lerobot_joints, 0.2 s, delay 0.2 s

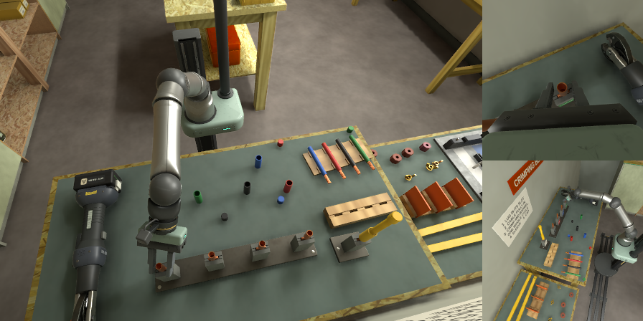R joints 16 41 11 56 -24 41 23, 814 -170 1229, 65 -26 -71, -37 -93 0, 35. Torso joints 577. Base. Camera 958 6 1938, -51 12 -85, 21 98 1
{"j1.pos": 15.5, "j2.pos": 41.0, "j3.pos": 11.1, "j4.pos": 55.9, "j5.pos": -24.0, "j6.pos": 41.1, "j7.pos": 23.5, "grip.pos": 32, "t1.pos": 577.1, "forward.pos": 0.0, "left.pos": 0.0, "turn_left.pos": 0.0}

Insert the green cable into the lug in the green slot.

{"j1.pos": 15.5, "j2.pos": 38.1, "j3.pos": 11.1, "j4.pos": 58.6, "j5.pos": -23.8, "j6.pos": 41.3, "j7.pos": 23.8, "grip.pos": 32, "t1.pos": 577.2, "forward.pos": 0.0, "left.pos": 0.2, "turn_left.pos": 0.0}
